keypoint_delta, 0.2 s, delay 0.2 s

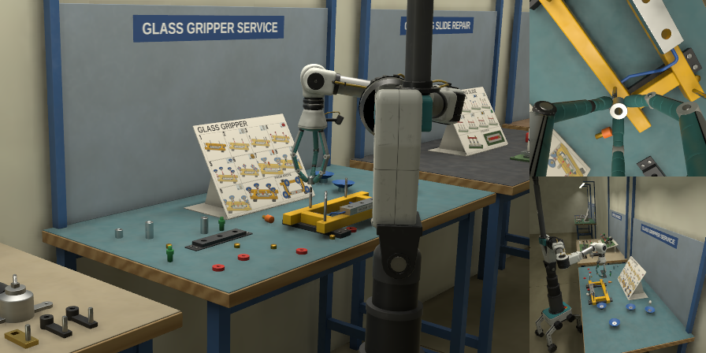R 144 483 2227, 0 100 0, -28 0 -96, 17, tips 0 -14 200, 14 7 199, -13 8 199. Base. Camera 618, 0 21 98, 100 -2 0

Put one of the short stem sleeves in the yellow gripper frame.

R501514506495501486504501514t500507498i491494497m508494497 B500500500
